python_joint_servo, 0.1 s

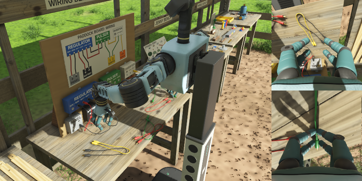R joints 62 80 -121 105 61 -37 157, 275 -409 26, 1 0 -100, -43 -90 0, 0, tips 18 -9 129, 19 7 129, -19 12 130, -19 -12 130. L joints 69 108 -91 133 78 -67 -73, 297 400 236, 6 -1 -100, 17 99 0, 35, tips 19 26 131, 19 -26 131, -19 -26 131, -19 26 131. Torso joints 855. Base. Camera -411 1101 992, 50 -71 -49, -82 -57 -2
right.servo_j([1.090, 1.400, -2.111, 1.829, 1.057, -0.639, 2.734])
right.gripper.move(0.000)
right.move_thumb(0.018, -0.009, 0.129)
right.move_index(0.019, 0.007, 0.129)
right.move_middle(-0.019, 0.012, 0.130)
right.move_ring(-0.019, -0.012, 0.130)
left.servo_j([1.206, 1.893, -1.595, 2.329, 1.367, -1.162, -1.265])
left.gripper.move(0.035)
left.move_thumb(0.019, 0.026, 0.131)
left.move_index(0.019, -0.026, 0.131)
left.move_middle(-0.019, -0.026, 0.131)
left.move_ring(-0.019, 0.026, 0.131)
torso.move(0.855)
base.move(0.000, 0.000, 0.000)

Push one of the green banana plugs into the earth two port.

right.servo_j([1.184, 1.563, -2.030, 2.038, 1.094, -0.835, 2.558])
right.move_thumb(0.018, 0.004, 0.122)
right.move_index(0.019, -0.014, 0.117)
right.move_middle(-0.019, -0.012, 0.117)
right.move_ring(-0.019, 0.013, 0.117)
left.servo_j([1.206, 1.896, -1.597, 2.330, 1.367, -1.159, -1.268])
left.gripper.move(0.036)
left.move_thumb(0.019, 0.025, 0.131)
